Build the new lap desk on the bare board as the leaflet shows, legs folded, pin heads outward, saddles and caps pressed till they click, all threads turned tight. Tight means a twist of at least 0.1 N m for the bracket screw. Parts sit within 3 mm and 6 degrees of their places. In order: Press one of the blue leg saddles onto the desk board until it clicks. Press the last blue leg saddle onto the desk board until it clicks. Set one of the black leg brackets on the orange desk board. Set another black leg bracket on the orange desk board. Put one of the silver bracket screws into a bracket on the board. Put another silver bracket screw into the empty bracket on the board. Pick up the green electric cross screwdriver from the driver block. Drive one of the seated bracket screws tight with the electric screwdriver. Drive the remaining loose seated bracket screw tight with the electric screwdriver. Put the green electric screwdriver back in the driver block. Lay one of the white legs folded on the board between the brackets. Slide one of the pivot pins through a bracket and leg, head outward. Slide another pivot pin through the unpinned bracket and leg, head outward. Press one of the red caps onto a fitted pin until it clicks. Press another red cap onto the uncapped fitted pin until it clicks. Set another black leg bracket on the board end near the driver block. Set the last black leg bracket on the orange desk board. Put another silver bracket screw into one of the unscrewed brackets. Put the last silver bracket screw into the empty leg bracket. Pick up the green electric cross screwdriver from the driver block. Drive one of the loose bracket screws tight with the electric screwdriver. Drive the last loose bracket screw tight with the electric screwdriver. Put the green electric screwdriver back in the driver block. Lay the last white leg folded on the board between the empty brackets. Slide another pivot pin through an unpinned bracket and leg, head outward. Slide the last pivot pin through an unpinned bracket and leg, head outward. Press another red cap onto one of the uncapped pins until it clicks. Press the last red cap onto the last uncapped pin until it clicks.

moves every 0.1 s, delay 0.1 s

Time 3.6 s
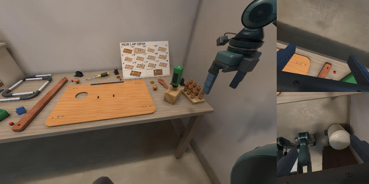C536 R573557329501600500596499529110e622512273 L388559288500600501404500471110e378506213 E484536

hold
E509499
E533496
E566492
E600488
E625485
E638484
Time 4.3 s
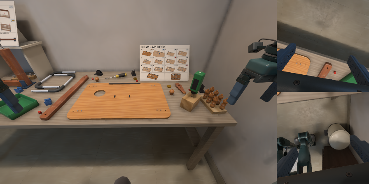C535 R592557311501600500600499507110e628513246 L403560310500600501400500492110e378506240 E496535

E635484
E616486
E585490
hold
hold
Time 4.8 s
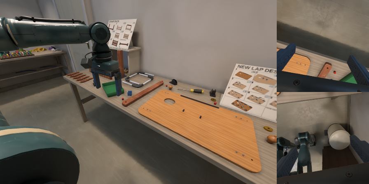C530 R624559239501600500584499445110e613514165 L473562353500600500416500555110e410508312 E534530

hold
hold
hold
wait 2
E495501
E474507
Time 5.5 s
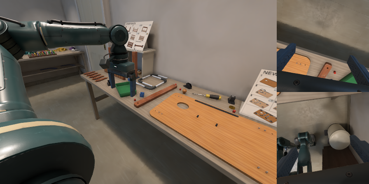C530 R624559229501600500579499439110e608515156 L483562355500600500421500561110e417508319 E538530

E441516
E408524
E387530
E385530
E403526
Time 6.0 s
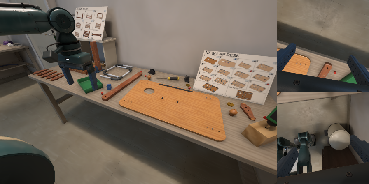C536 R615557275501600500596499473110e627512201 L437560340500600501404500527110e389506282 E516536

E436517
hold
hold
hold
hold
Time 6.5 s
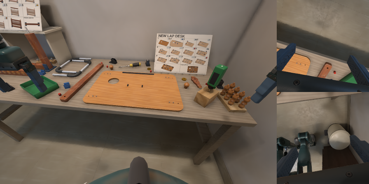C540 R598555305501600500600499501110e629511238 L409558318500600501400500499110e379504249 E500540

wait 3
L499500500
L497500499500499500500
L495500498
L492500496501498499500e497503492
L489500495501497499500e496504489
L487500494501496499500e494506488
